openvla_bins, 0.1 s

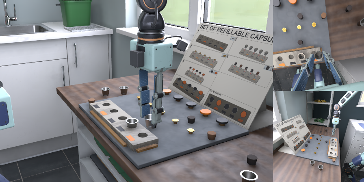R 36 54 787, 1 94 33, 56 27 -78, 36. Camera 424, 0 -94 -34

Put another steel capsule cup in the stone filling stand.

125 130 132 128 128 128 52
